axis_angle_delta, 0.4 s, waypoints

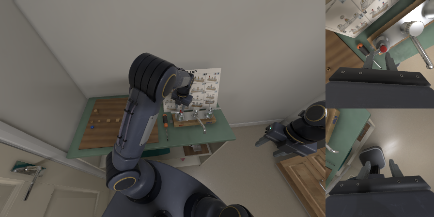R 358 -272 1130, 0 1 -100, -23 -97 0, 53. L 498 128 1013, 0 0 -100, -15 -99 0, 31. Base. Head 25 52. Camera 41 31 1584, 56 27 -78, 43 -90 0

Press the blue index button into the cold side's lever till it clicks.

right position: 0.0 0.0 0.0
left position: -8.4 13.7 -0.8; rotation: 0.00 -0.01 1.00 19.8; gripper: 3.6
base: 0.0 0.0 0.0
